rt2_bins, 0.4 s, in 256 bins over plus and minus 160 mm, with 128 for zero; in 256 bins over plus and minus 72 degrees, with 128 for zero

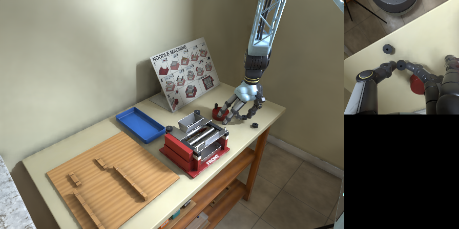R 537 -303 52, 0 0 -100, 64 77 0, 22, tips 0 -25 175, 30 113 167, 0 20 178, -30 112 167. Base. Camera 275 586 697, 50 -64 -59, -80 -60 -3

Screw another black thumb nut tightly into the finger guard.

0 128 129 175 128 128 128 243 128 128 128 128 120 133 128 128 128 128 120 133 128 128 128
